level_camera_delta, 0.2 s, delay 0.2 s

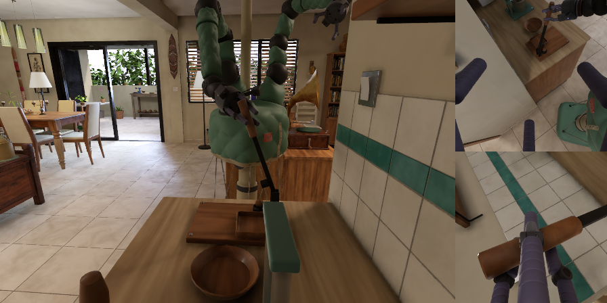R 67 101 686, 48 33 -81, -31 93 19, 33. L 389 -203 1030, -45 57 -69, -89 -25 38, 102. Camera 413, 0 28 96, 100 0 0

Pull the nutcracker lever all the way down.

R434536504511524466490 L500500500500500500500
